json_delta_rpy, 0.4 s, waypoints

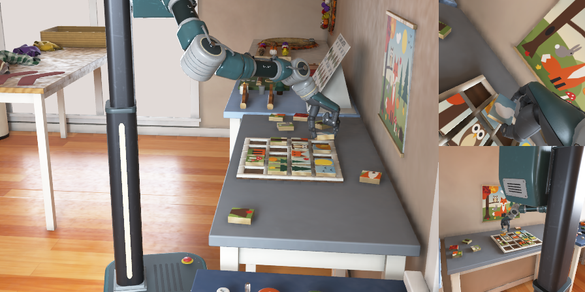R 522 -292 72, 0 -9 -100, 100 4 0, 32, tips 15 14 124, 15 79 125, 6 45 64, -10 41 57, -22 41 52. Base. Camera -55 -1941 589, 14 94 -31, 99 -15 0

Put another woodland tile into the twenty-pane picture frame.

{"arm": {"position": {"x": -22.8, "y": -64.4, "z": -14.9}, "rotation": {"roll": -2.5, "pitch": 0.3, "yaw": -16.5}, "grip": 0.18, "thumb": {"thumb_x": 0.7, "thumb_y": 10.8, "thumb_z": -1.0}, "index": {"index_x": 0.8, "index_y": -10.5, "index_z": -1.1}, "middle": {"middle_x": 0.0, "middle_y": 0.0, "middle_z": -0.1}, "ring": {"ring_x": 0.1, "ring_y": 2.2, "ring_z": -1.1}, "little": {"little_x": 0.1, "little_y": 0.8, "little_z": -0.8}}}
